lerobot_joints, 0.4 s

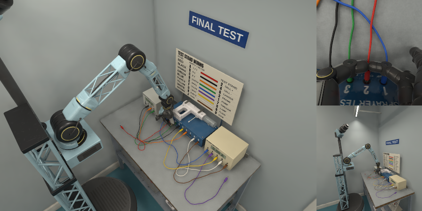R joints 6 55 1 101 -2 22 -94, 721 -63 35, 2 0 -100, 0 100 0, 0, tips 0 -13 159, 30 94 176, 0 7 161, -30 94 176. Torso joints 631. Camera -34 -911 1326, 45 56 -69, 76 -65 -4
{"j1.pos": 5.9, "j2.pos": 55.5, "j3.pos": 0.7, "j4.pos": 101.4, "j5.pos": -1.8, "j6.pos": 21.7, "j7.pos": -94.0, "grip.pos": 0, "thumb_x.pos": 0.0, "thumb_y.pos": -12.9, "thumb_z.pos": 158.5, "index_x.pos": 30.3, "index_y.pos": 94.2, "index_z.pos": 176.1, "middle_x.pos": 0.0, "middle_y.pos": 6.9, "middle_z.pos": 160.7, "ring_x.pos": -30.3, "ring_y.pos": 94.5, "ring_z.pos": 176.1, "t1.pos": 631.3}

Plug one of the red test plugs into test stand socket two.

{"j1.pos": 7.1, "j2.pos": 55.4, "j3.pos": 2.0, "j4.pos": 101.8, "j5.pos": -3.3, "j6.pos": 18.6, "j7.pos": -96.5, "grip.pos": 0, "thumb_x.pos": 0.0, "thumb_y.pos": -6.9, "thumb_z.pos": 154.9, "index_x.pos": 30.3, "index_y.pos": 94.3, "index_z.pos": 176.0, "middle_x.pos": 0.0, "middle_y.pos": -2.3, "middle_z.pos": 155.4, "ring_x.pos": -30.3, "ring_y.pos": 94.6, "ring_z.pos": 176.0, "t1.pos": 631.3}
